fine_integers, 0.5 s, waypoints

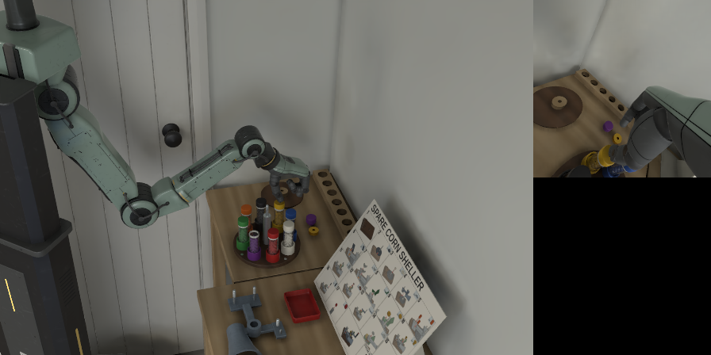R 508 -419 134, 3 -3 -100, 76 -65 4, 23, tips 19 27 148, 20 86 150, 8 52 88, -14 48 79. Base. Camera -1024 -1097 1415, 72 36 -59, 45 -89 1
50765,-41856,13375,28193,13058,228,2315,1933,2657,14824,1962,8597,15033,812,5167,8777,-1361,4821,7942,0,0,0

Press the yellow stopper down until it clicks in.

50580,-41720,11773,28198,13049,217,2352,1985,2578,14955,1947,8563,15028,812,5267,8977,-1360,4831,7915,-13,1,-4
